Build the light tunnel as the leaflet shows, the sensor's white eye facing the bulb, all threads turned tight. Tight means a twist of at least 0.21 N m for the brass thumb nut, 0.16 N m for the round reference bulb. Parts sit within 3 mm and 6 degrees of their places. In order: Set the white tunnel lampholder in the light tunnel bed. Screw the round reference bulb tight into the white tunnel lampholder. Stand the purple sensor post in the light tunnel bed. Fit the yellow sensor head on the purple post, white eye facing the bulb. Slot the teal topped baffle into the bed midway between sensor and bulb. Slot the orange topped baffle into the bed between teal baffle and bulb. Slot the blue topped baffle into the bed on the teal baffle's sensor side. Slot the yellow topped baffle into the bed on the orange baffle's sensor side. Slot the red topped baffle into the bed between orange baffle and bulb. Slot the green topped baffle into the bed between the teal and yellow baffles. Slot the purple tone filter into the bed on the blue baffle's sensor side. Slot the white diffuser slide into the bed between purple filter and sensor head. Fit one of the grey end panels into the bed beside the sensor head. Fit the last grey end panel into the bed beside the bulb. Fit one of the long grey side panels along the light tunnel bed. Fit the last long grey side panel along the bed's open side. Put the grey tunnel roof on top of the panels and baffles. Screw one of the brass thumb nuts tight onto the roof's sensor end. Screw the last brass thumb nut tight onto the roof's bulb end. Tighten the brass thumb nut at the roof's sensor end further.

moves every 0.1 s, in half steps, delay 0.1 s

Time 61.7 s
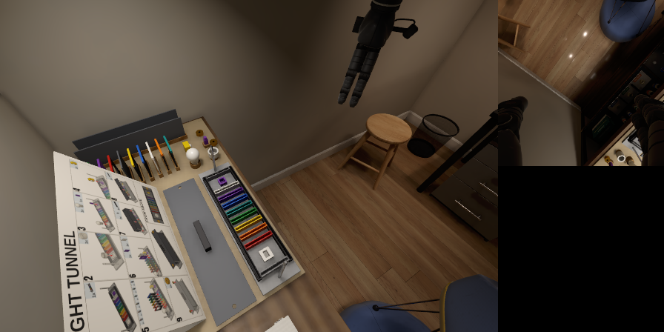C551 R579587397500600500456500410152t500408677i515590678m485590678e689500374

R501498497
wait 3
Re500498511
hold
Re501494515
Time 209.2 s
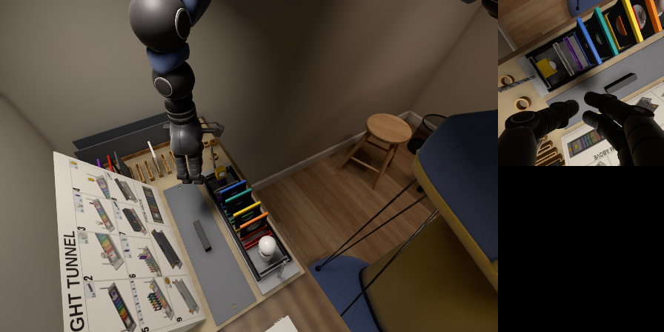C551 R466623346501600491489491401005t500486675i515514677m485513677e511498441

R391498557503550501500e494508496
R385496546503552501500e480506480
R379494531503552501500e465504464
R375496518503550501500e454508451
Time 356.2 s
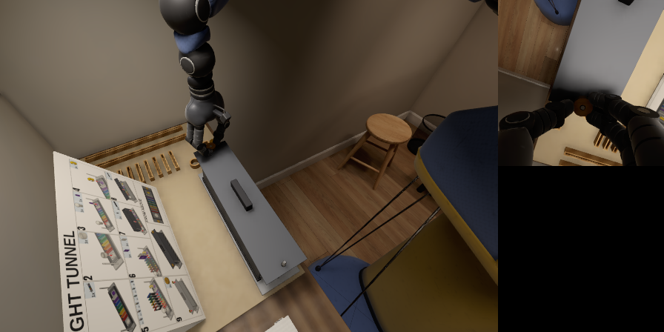C551 R476625373500600500424500435018t500479676i515520678m485518678e529508459

R504496494500598500500e501508502
R504496494500586500500t500510496i500492497m500493498
R502496495500550500500t500502499i500498499m500498499
Rt500499500i500501500m500501500
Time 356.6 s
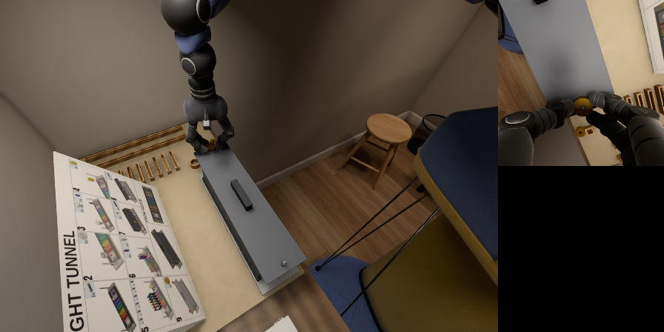C551 R476625372500600501400500499018t500479676i515520678m485519678e529510459

Rt500498500i500502500m500502500
Rt500497500i500504500m500503500
R503498497i500503500m500503500
hold
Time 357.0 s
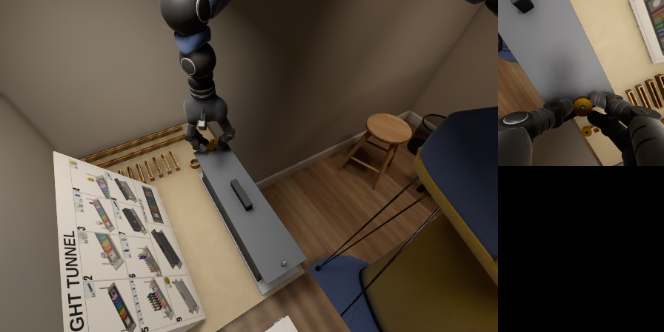C551 R476625372500600501400500506023t500476676i515523678m485521678e529510458

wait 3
Rm500501500
Rt500499500
R504496499500472500500e506498504
R502496499500434500500m500501500
R502496499500410500500e506494504
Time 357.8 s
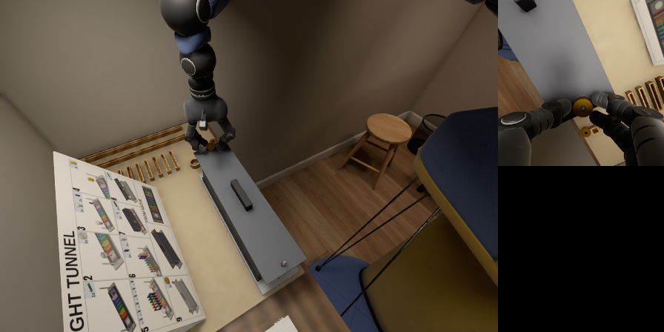C551 R476625372500600500400500498028t500474676i515525678m485524678e529510458

R502496499502404499500
R500496500502404499500
R500498500502404499500e504500505
R500498500500404500500
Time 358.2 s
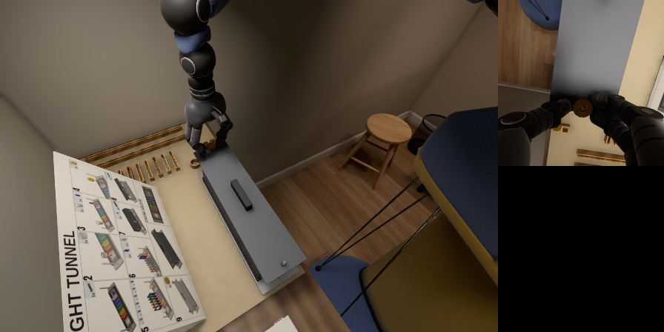C551 R476625372500600500424500435028t500474676i515525678m485525678e529509458

R502498499500404500500e502494499
R502496499503404501500
R499494498503404501500
R501496496502404499500e501498502
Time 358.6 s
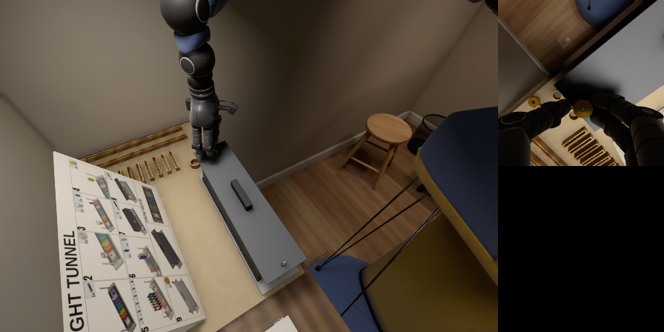C551 R476625373500600500485500401028t500474676i515525678m485525678e529507458

R501498497500404500500
R499498498500404500500e503494501
R501496497502404499500
R501496496503404501500
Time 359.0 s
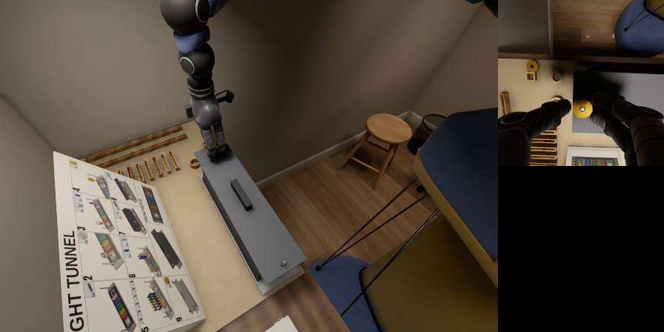C551 R475625373500600500553500415028t500474676i515525678m485525678e529507458

R501498496502404499500e497498499
R501496496502406499500
R501496496500406500500t500504500i500495500m500495500e503494503
R503498497500404500500
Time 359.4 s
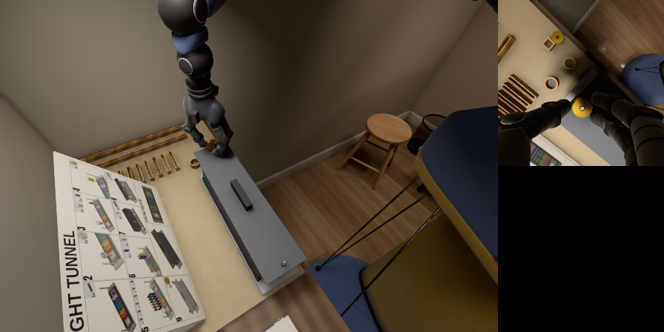C551 R475625372500600501596500471028t500474676i515525678m485525678e527505457

R503496497500408500500t500504500i500495500m500495500
R503496497500440500500t500504501i500499500m500499500
R504498499501476502500t500507498i500494498m500495498
R504498499t500515494i500487495m500489496
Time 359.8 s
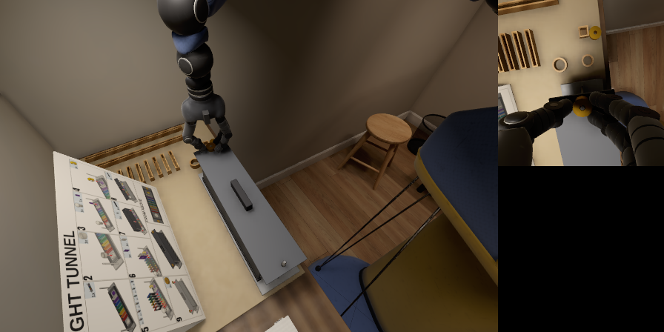C551 R475625372500600500595500530022t500477677i515522679m485521678e528505457

Rt500519491i500484493m500485494
R504496499500506500500t500516493i500487495m500488496
R504496499500536500500t500517493i500486495m500487495e503498501
R502496499500572500500t500518492m500486495
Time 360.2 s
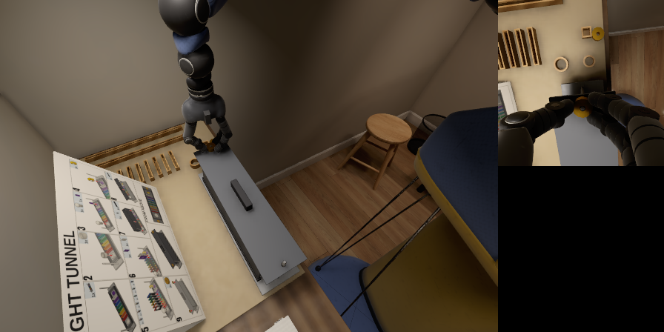C551 R475625372499600500595501531018t500479676i515519677m485519678e528505457

R502496499500592500500i500486495
R504496499498596501500e506508504
R504496501498596501500
R504496501500596500500
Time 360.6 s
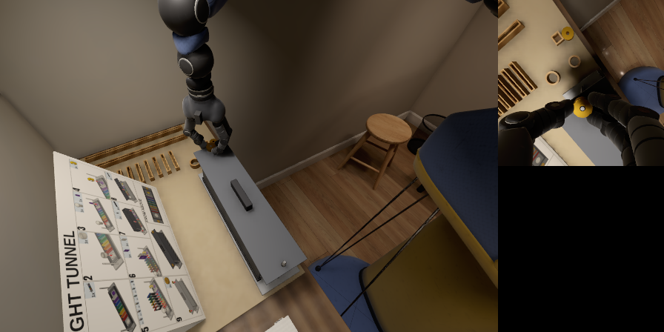C551 R475626372500600500596500471018t500479676i515519677m485519677e528506458

R504494499500596500500e504502505
R504496499500596500500
R504496499498596501500
R506494498498596501500e508510505
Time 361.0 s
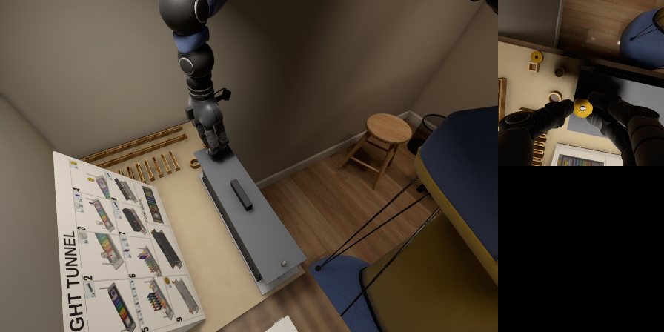C551 R475626373500600500554500416018t500479676i515519677m485519678e528506458

R506494498500596500500
R506494498500596500500e503502503
R505496496500596500500
R505496496498596501500
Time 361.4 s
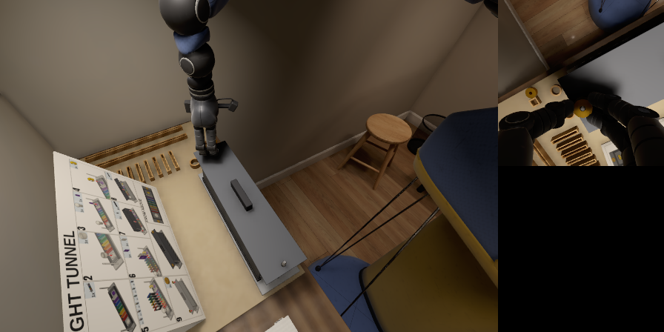C551 R476626373500600500486500401018t500479676i515519677m485519678e529508458

R505494496498596501500e505506502
R505494496500596500500
R503494497500596500500
R503494497498596501500e508506505
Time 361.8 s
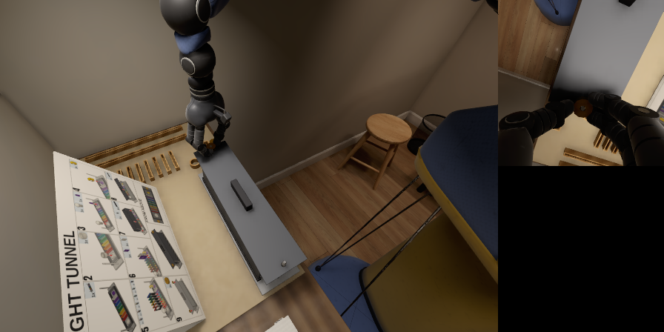C551 R476626372500600500424500435018t500479676i515519677m485519678e529508458

R503494497498596501500
R503494497500586500500t500513495i500490497m500489497
R503496497500552500500t500504499i500497499m500497499
R503494497500520500500t500499500i500501500m500501500
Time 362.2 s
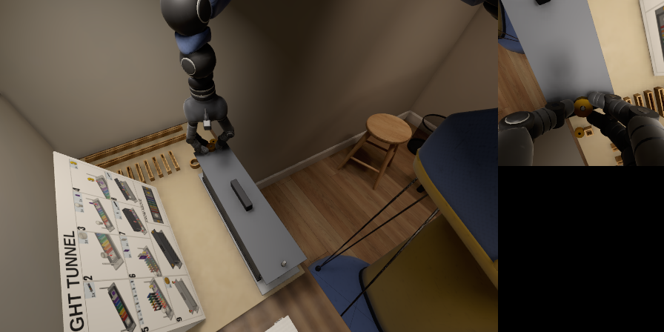C551 R476626372500600500400500497018t500479676i515520678m485520678e529510459

Rt500498500i500502500m500502500
Rt500497500i500503500m500503500
hold
Ri500501499m500501499
hold
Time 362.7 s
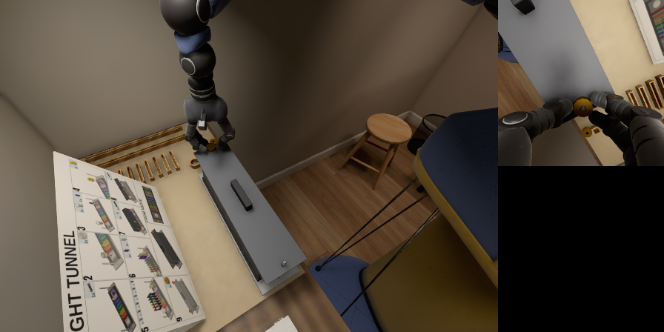C551 R476625372500600500400500506026t500475676i515523678m485523678e529510459

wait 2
R502490499e503486501
R502480499i500501501m500501501e502476499
R502464499501496502500t500499500e508470504
R503456503501488502500t500498500i500502500m500502500e513464506
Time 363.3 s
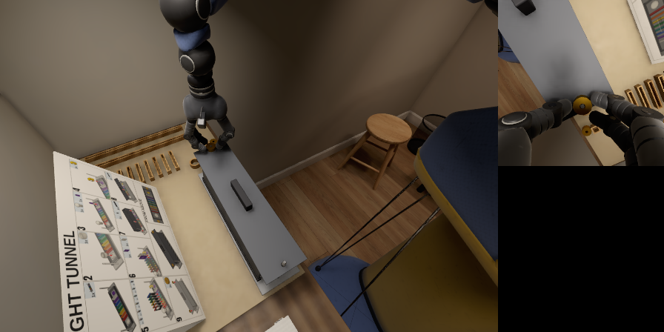C551 R476624372500600500400500506026t500475676i515524677m485524678e529507458

R501464519502468499500i500502500m500502500e519472512
R496482531502448499500t500498500e526490518
R495494538502438499500e529504521
R497496539502434499500e528506519
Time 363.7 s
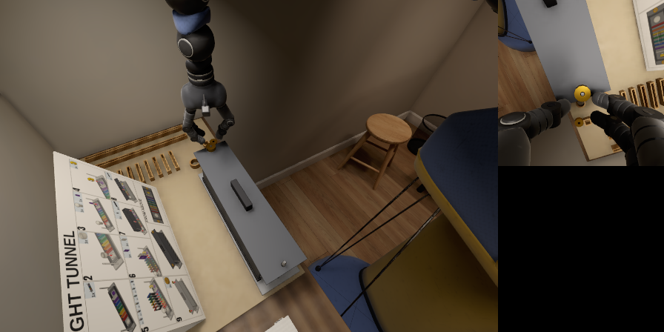C551 R476617376499600500401499483030t500473676i515526678m485526678e533502460

R497498537502432499500e528504519
R497498537502434499500e528504518
R497496537502434499500e528504518
R495494538500434500500e530506517
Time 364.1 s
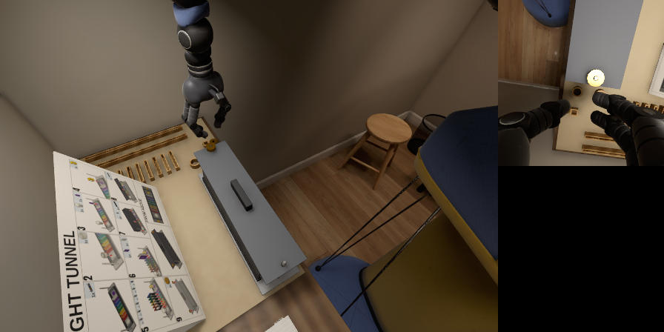C551 R474617385500600500421500439031t500473676i515526678m485526678e538502464

R495496538500434500500e527504516
R497498537502432499500
R497496537503432501500
R495498538503434501500
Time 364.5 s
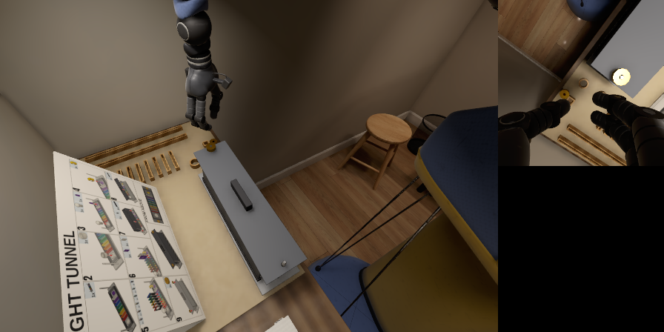C551 R473617393500600500460500408031t500473676i515526678m485526678e544502467

R495496538502434499500
R497502537502434499500e521502511
R496526536500438500500e519508510
R496552531501444502500e508516504
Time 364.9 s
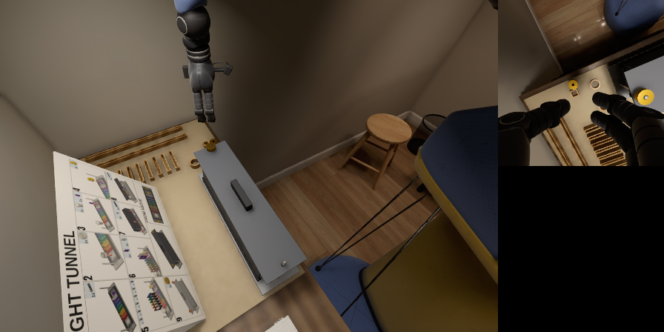C551 R472618402500600500508500400031t500473676i515526678m485526678e548504470

R499574522503460501500
R498582511501476502500
R501586504500486500500
R503582501
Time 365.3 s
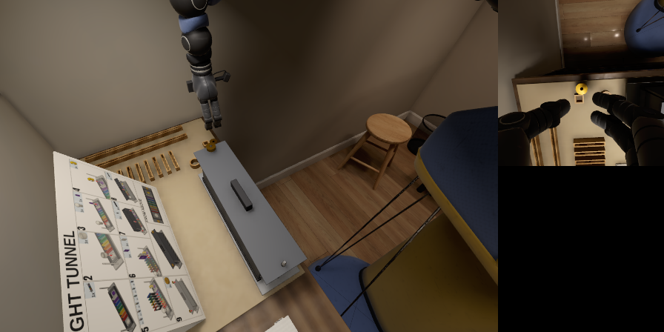C551 R471633407500600500538500408031t500473676i515526678m485526678e548507470

R504568499501498502500e485518493
R504550499e487510494
R503524497
R503506497
